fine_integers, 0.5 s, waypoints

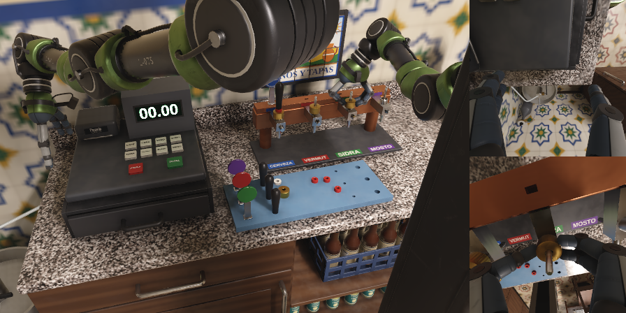R 682 -238 1075, -1 -1 -100, -17 -99 1, 25, tips 0 -21 127, 12 21 130, -12 22 130. L 581 627 1149, 0 0 -100, -99 12 0, 126, tips 0 75 145, 12 -74 147, -12 -74 147. Base. Camera -289 327 1687, 79 -15 -60, -21 -98 -4
68180,-23834,107533,31166,-2603,-77,2515,0,-2097,12705,1152,2100,12965,-1152,2155,12958,58068,62718,114927,20819,-23506,-17,12610,0,7518,14543,1151,-7408,14653,-1152,-7408,14653,0,0,0

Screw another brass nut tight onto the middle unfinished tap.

68164,-23726,107655,24203,-20012,-57,994,0,-1521,12475,1151,1506,12791,-1152,1595,12786,58036,62745,114918,20819,-23508,-11,12610,0,7519,14542,1152,-7409,14653,-1151,-7409,14653,1,1,0
